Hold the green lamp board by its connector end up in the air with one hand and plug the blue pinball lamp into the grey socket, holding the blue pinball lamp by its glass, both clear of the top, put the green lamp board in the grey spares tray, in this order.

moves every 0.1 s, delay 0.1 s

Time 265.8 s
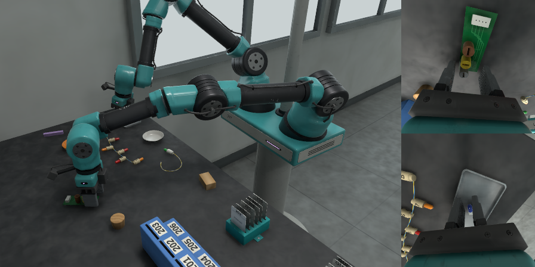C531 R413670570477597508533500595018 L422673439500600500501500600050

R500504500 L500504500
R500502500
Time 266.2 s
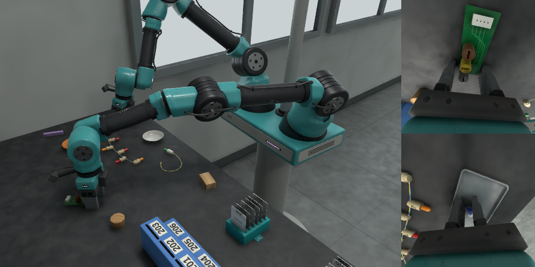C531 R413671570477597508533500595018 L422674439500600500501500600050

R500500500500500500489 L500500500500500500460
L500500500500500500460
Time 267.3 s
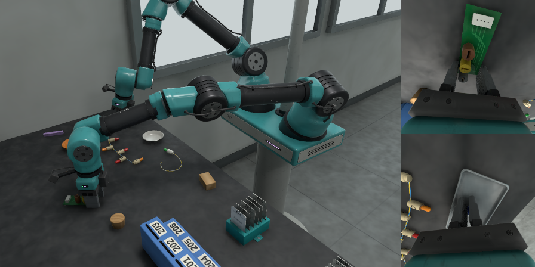C531 R413671570477597508533500595008 L423675439500600500501500600039

L513498505
L517497507
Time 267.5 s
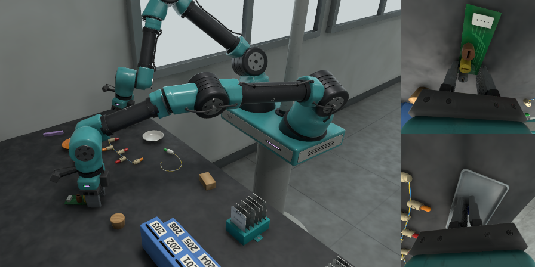C531 R413671570477597508533500595008 L424675440500600500501500600039

L521497508
L522499509
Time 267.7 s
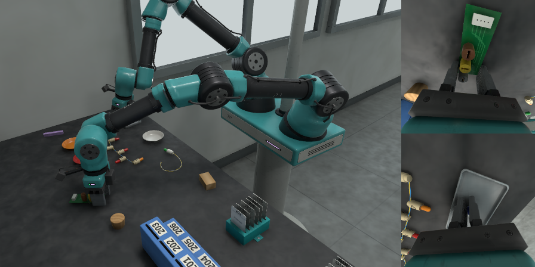C531 R413671570477597508533500595008 L428674441500600500501500600039

L523500509
L522501509
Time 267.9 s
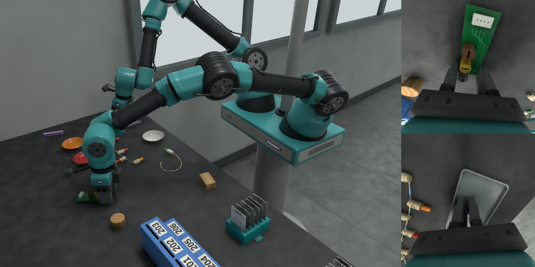C531 R413671570477597508533500595008 L433674443500600500501500600039

L519501508
L514502506
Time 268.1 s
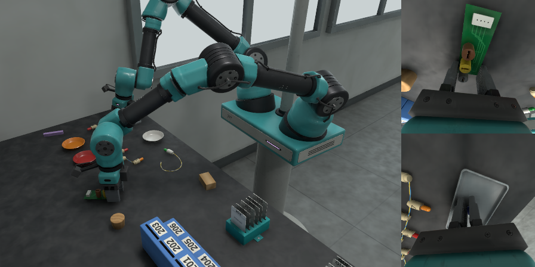C531 R413671570477597508533500595008 L438674445500600500501500600039

L510501504
L505500502500500500510
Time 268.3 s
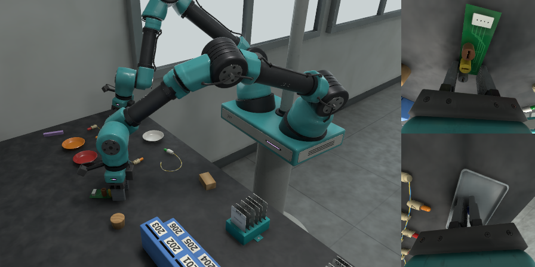C531 R413671570477597508533500595008 L441674447500600500501500600039

L502500501500500500509
hold
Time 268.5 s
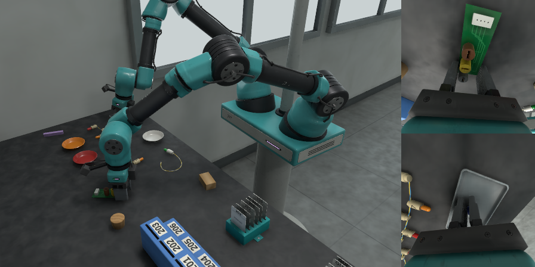C531 R413671570477597508533500595008 L442674447500600500501500600042

hold
L498500500
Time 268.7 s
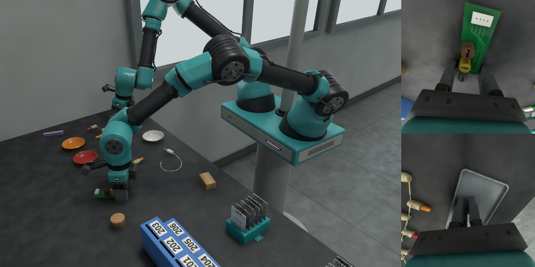C531 R413671570477597508533500595008 L442674448500600500501500600048

L496500500
L492500500
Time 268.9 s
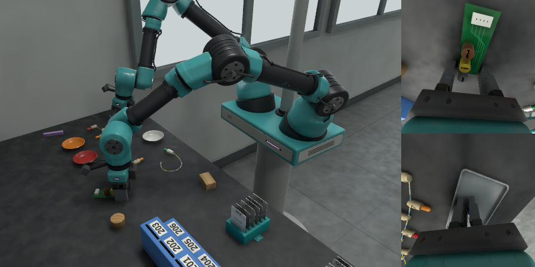C531 R413671570477597508533500595008 L442674447500600500501500600048

L487499500
L482498500
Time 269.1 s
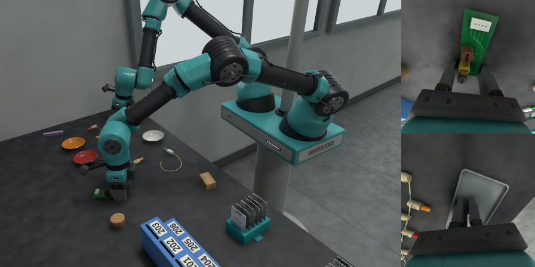C531 R413671570477597508533500595008 L441674448500600500501500600048

L479499500
L479500500
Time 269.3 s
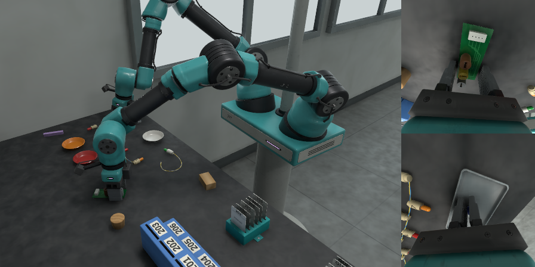C531 R413671570477597508533500595008 L437674448500600500501500600048

L480501500
L481502500
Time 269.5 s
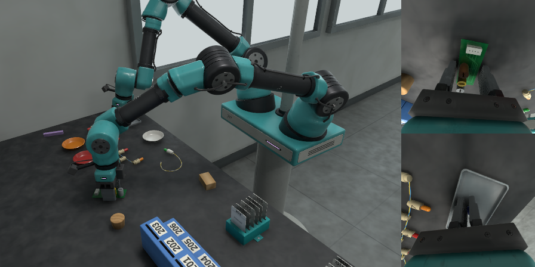C531 R413671570477597508533500595008 L432674448500600500501500600048

L483502500
L487502501
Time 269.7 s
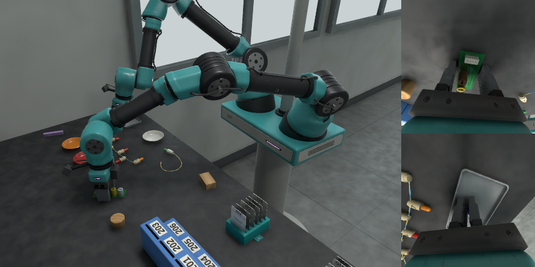C531 R413671570477597508533500595008 L428674447500600500501500600048

L491501500
L495501500
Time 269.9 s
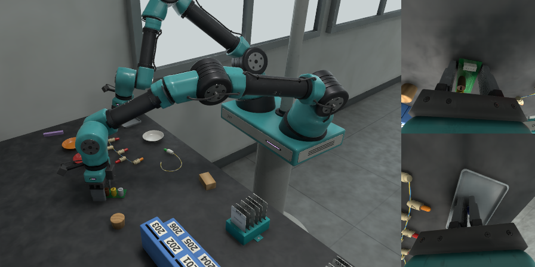C531 R413671570477597508533500595008 L425675448500600500501500600048

hold
hold
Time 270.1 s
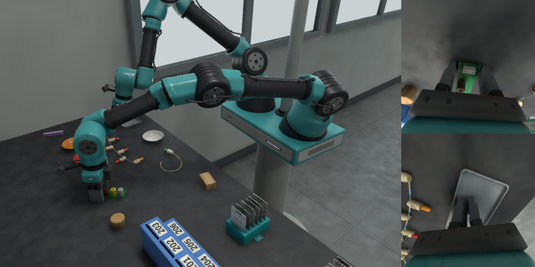C531 R413671570477597508533500595008 L424675447500600500501500600048

L500500500500500500460
L500500500500500500460
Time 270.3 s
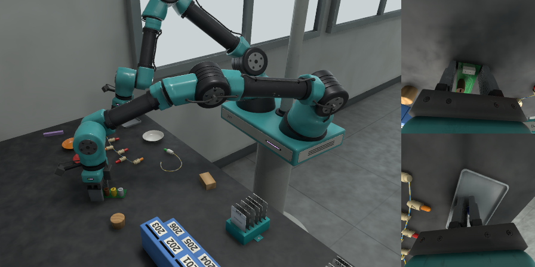C531 R413671570477597508533500595008 L424675448500600500501500600048

L500500500500500500460
L500500500500500500490
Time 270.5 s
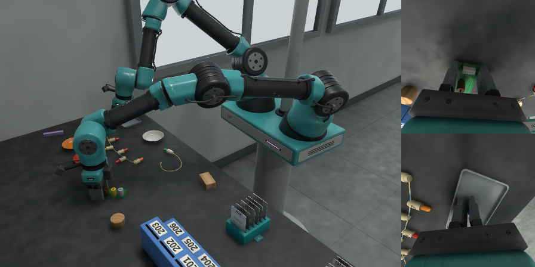C531 R413671570477597508533500595008 L424675448500600500501500600040

L500500500500500500490
L500500500500500500490
R500499500 L500499500
R500494500 L500494500
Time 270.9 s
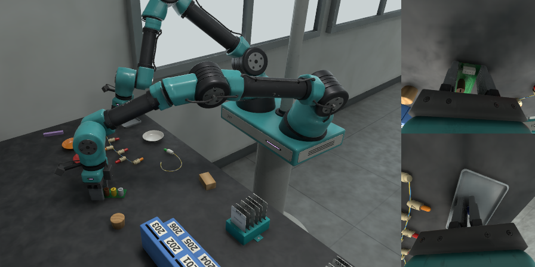C531 R413671570477597508533500595008 L424675448500600500501500600039

R500487500 L500488500
R500479500 L500480500
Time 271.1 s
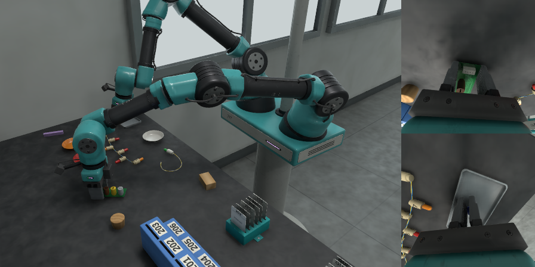C531 R414670570477597508533500595008 L424673448500600500501500600039

R500476500 L500476500
R500485500 L500483500
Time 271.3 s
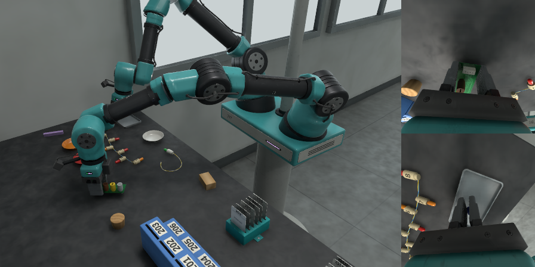C531 R414664570477597508532500595008 L423668448500600500501500600039

R500495500
hold
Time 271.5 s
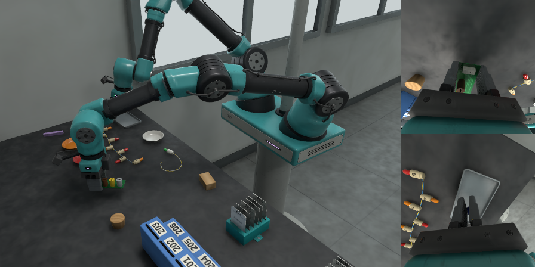C531 R414662570477597508533500595008 L424665448500600500501500600039

hold
R500494500 L500493499
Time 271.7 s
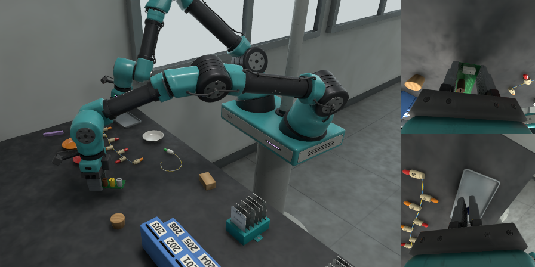C531 R414662570477597508533500595008 L424666448500600500501500600039

R500489500 L500488499
R500491499 L500491500
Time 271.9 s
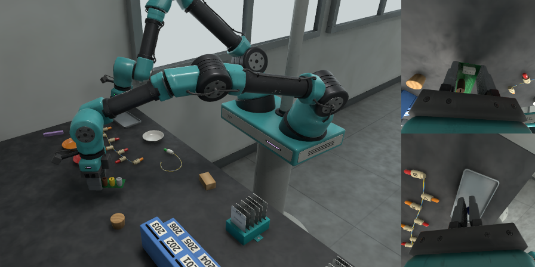C531 R414660570477597508532500595008 L424664447500600500501500600039

hold
hold
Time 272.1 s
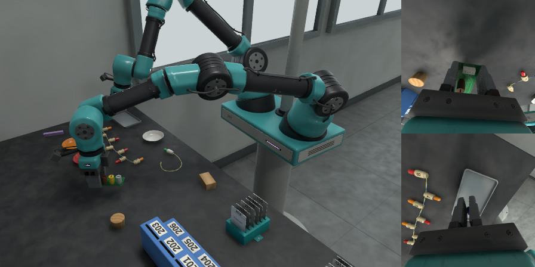C531 R414659570477597508532500595008 L424662448500600500501500600039

hold
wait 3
R501498497500498497500 L501498503500503499500
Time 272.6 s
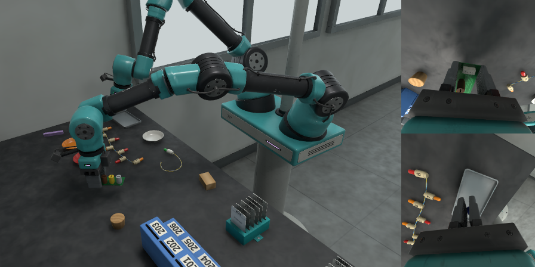C531 R414659570477597508533500595008 L424662448500600500501500600039

R502496493500495494500 L503497506501507499500
R504493487500491490500 L504496509502513498500
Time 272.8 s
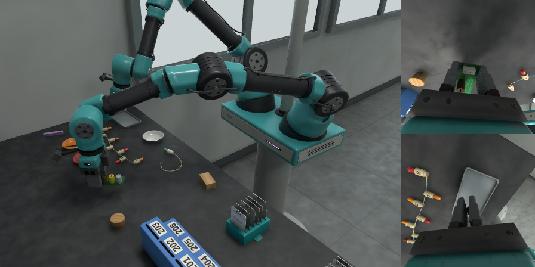C531 R414658569480598508530499595008 L424662448501600500504500600039

R505490483500488486500 L505495512503517498500
R507488479498485484500 L507494516503520497500
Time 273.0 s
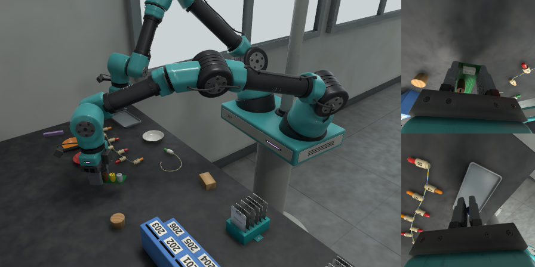C531 R415656566488599506523497597008 L425661451502600502516498599039

R508487475494483482500 L508492518504524497500
R508487473491482481500 L509492519504526497500
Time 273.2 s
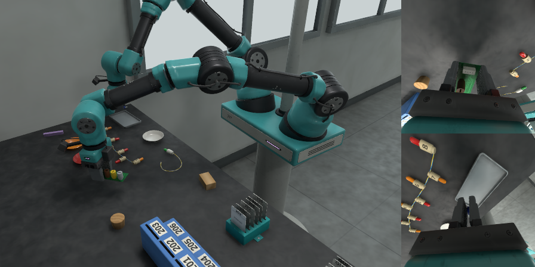C531 R416654561500600503510497599008 L426660454505600504532495595039

R508485472486481482500 L510491520505528497500
R508484471480480484500 L509489523506530497500
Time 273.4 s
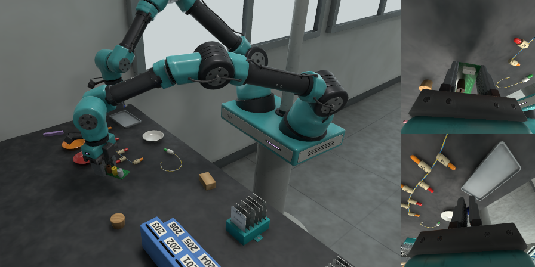C531 R418651555514599496497504600008 L429658459508600506550491586039

R507484471476480487500 L510490523507531497500
R506485472474482490500 L510491522507530498500
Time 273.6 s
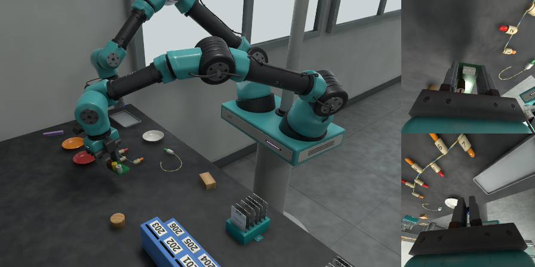C531 R420647548526595483483522596008 L431655464511599509569486571039

R505485473471484494500 L510490523508530498500
R504485475470486498500 L510490523509530498500
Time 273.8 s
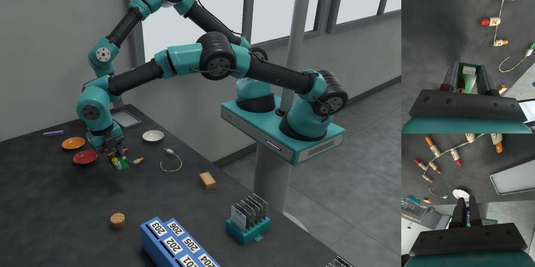C531 R422644542535588468472542586008 L433653469515598511583481552039

R504485476469489502500 L510490522509530499500
R504485476467491505500 L510489523509530500500
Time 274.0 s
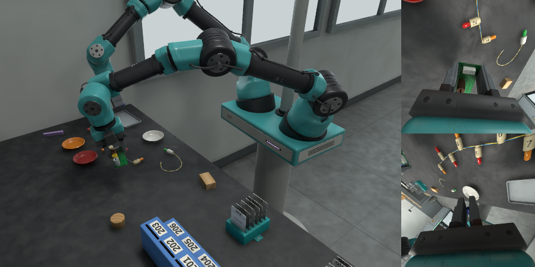C531 R422641536539579453464560572008 L435651474519597514592477531039

R502485478467493509500 L510489523510530500500
R501486479469495511500 L510491522511529500500
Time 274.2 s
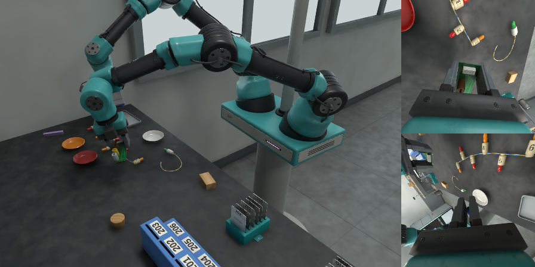C531 R423637531539567437457574552008 L437649479522596516597476507039

R501486479470497514500 L510490523512529500500
R501487480470500516500 L510489523512529501500
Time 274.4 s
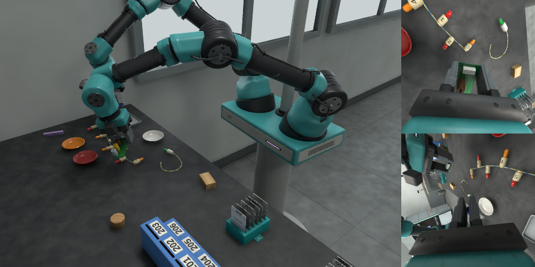C531 R424634526536555424448579532008 L440647484526595519596477483039

R501487481472502518500 L510490522512529501500
R500487482473505520500 L510490523513529502500
